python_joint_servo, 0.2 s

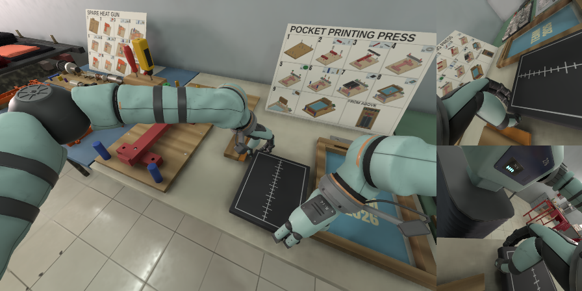R joints 79 80 -59 138 137 -70 -26, 325 -132 884, 0 0 -100, -42 91 0, 29, tips 15 19 104, 20 55 104, 6 66 106. L joints 108 38 -83 92 102 -53 30, 539 -80 883, 0 0 -100, -42 91 0, 25, tips 11 -21 104, 19 -64 106, 5 -54 103. Torso joints 144. Base. Head 4 32. Camera 221 5 1251, 68 6 -73, 7 -100 -2
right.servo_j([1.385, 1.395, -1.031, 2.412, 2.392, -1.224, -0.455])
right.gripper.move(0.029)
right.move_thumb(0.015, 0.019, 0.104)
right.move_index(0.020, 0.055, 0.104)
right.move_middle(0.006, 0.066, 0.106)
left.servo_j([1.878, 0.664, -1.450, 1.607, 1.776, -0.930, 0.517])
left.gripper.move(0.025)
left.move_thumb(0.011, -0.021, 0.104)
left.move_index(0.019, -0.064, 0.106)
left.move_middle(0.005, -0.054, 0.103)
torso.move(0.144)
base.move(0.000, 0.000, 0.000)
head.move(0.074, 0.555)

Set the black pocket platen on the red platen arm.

right.servo_j([1.414, 1.407, -1.014, 2.409, 2.436, -1.242, -0.442])
right.gripper.move(0.014)
right.move_thumb(0.012, 0.031, 0.102)
right.move_index(0.019, 0.053, 0.104)
right.move_middle(0.005, 0.052, 0.102)
left.servo_j([1.899, 0.670, -1.438, 1.610, 1.810, -0.952, 0.515])
left.gripper.move(0.010)
left.move_thumb(0.015, -0.033, 0.101)
left.move_index(0.019, -0.050, 0.103)
left.move_middle(0.005, -0.053, 0.103)
head.move(0.077, 0.555)
